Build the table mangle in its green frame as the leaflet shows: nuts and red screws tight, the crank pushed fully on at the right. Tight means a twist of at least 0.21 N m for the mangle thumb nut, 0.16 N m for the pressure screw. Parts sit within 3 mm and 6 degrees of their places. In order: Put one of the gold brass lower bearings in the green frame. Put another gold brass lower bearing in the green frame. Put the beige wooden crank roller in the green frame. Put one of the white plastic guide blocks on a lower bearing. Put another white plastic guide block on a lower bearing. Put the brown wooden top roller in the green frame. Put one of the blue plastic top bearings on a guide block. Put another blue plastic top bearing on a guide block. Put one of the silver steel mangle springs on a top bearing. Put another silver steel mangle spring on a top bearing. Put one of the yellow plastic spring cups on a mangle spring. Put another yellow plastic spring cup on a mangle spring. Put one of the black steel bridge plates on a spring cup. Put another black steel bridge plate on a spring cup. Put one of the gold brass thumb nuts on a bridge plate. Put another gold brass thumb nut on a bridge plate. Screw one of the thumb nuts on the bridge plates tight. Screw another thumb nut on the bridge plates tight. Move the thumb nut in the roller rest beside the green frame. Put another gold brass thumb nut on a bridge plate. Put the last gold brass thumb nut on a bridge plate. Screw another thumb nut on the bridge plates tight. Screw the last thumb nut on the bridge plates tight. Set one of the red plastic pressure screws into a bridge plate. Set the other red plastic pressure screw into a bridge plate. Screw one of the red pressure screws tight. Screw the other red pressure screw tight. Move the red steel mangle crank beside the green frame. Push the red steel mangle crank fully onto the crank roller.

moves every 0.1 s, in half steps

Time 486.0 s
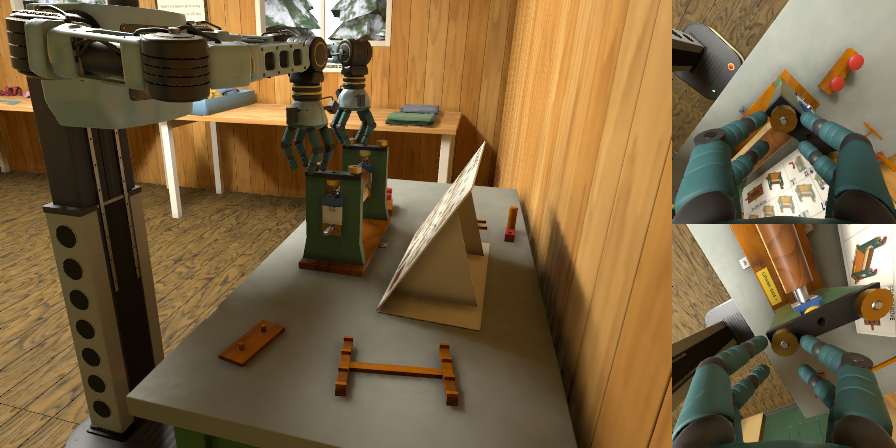C521 R484561500500600500574500433033t519476631i519525631m481524631r481476631e438510436 L511561571500600500590500544033t518525631i519475631m481476631r481524631e458505624

R513500490499382498500 L510500510500386500500
R508500493499426498500 L504500507502430499500
L499500503502468499500
hold
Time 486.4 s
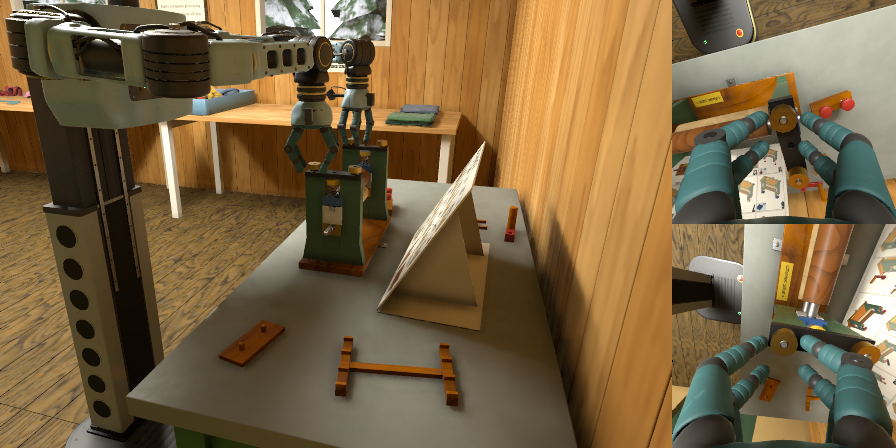C521 R487561498500600500600500490033t519476631i519525631m481524631r481476631e438509436 L513561573500600500549500587033t518525631i519475631m481476631r481524631e458506624

hold
hold
R497500499500502500500t500506500i500494500m500494500r500506500 L497500499500504500500t500495500i500506500m500505500r500494500
R496500500500506500500t500510500i500489500m500490500 L497500499500506500500t500497500i500504499m500503500r500496499
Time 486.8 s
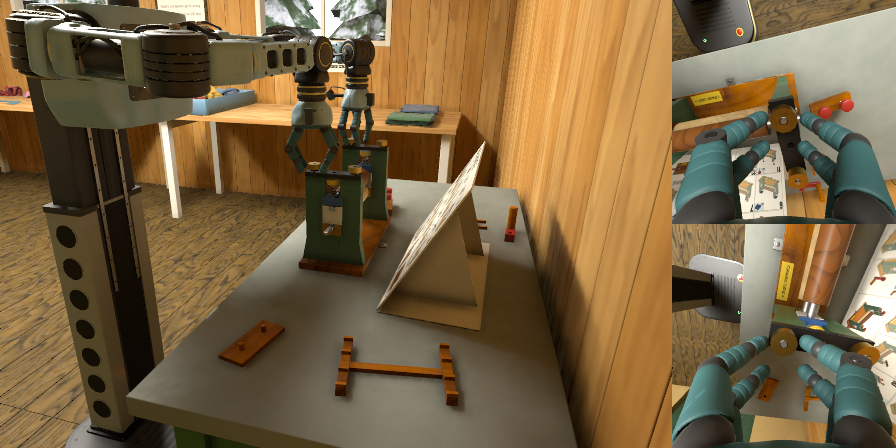C521 R487561498500600500600500490031t519477631i519524631m481524631r481476631e438509436 L513561573500600501549499587032t518524631i519476631m481476631r481524631e458506624

R495500498500508500500t500505500i500494500m500495500 L496498497500508500500t500488497i500519494m500518495r500481494
R495502498500508500500t500499500i500499500m500495500r500506500 L498498497500508500500t500496500i500505500m500504500r500496500
R496502497500508500500t500502499i500496498m500499499r500502499 L498500497500510500500t500497501i500499501m500503501r500498501
R495502498500516500500t500514495i500479492m500482493r500517493 L496500497500516500500t500502501m500500502r500501503e496494505
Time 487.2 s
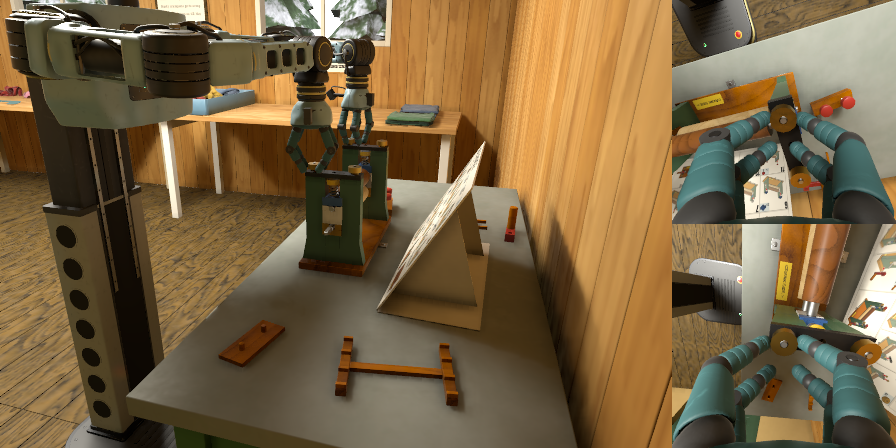C521 R486561499500600500599500486026t518479631i519521632m481517631r481483631e438509436 L513561573500600501553500585023t518519631i519479631m481485630r481514629e458506624

R489502501500552500500t500525489i500464481m500469482r500531482e505508513 L492500493500550500500t500491497i500517494m500513496r500488496
R481500504502592499500t500531483i500455470m500462473r500538473e504514511 L486500487500588500500t500480490i500534483m500529484r500471484e494494506
R479500507502622499500t500529485i500457473m500473481r500527481 L480500486500616500500t500473485i500542473m500536474r500464474
R481500511502634499500t500527487i500458474m500476483r500525483 L480498488500628500500t500475487i500538476m500525481r500474481
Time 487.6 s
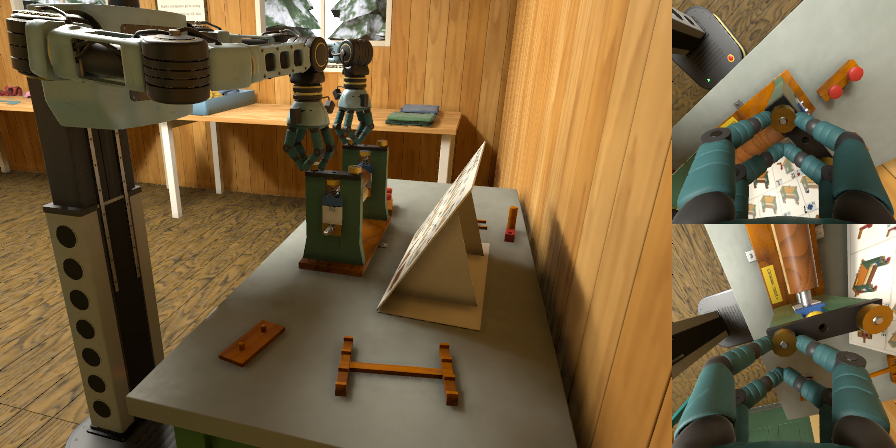C521 R485561499501600500584500446020t518483630i519519631m481504626r481495626e438511436 L512561571500600500582500557019t518517630i519481631m481495626r481505627e458505624

R483500514501638502500t500526487i500460475m500477484r500524484 L477498492500632500500i500539477m500525483r500475483
R485500518501638502500t500525488i500461476m500477485r500523485 L475498496500634500500t501476489i500538478m500524484r500476484
R490500519501640502500m500478485 L475498500500634500500
R493500520502640499500i500461477m500478486r500522486 L475498505500632500500i500537478
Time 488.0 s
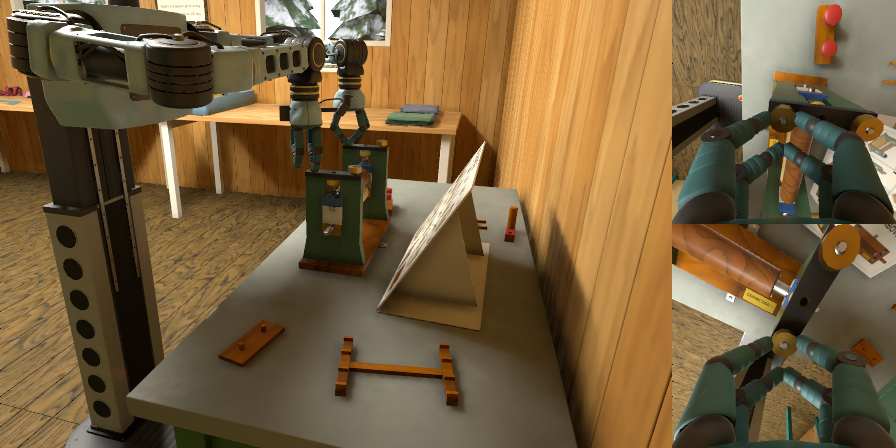C521 R483561502500600500519500402020t518483630i519519631m481504626r481495626e438512438 L508561570500600500598500482019t519517630i519482631m481495626r481505627e457505626

R497500520502640499500 L477498508500632500500t500477489i500537479m500523485r500477485
R502500520502638499500t501524489i500462478 L480498514500632500500
R505500518502638499500 L484498516500632500500i500536480m500522486e480494518
R509500516502638499500 L486498520502632499500
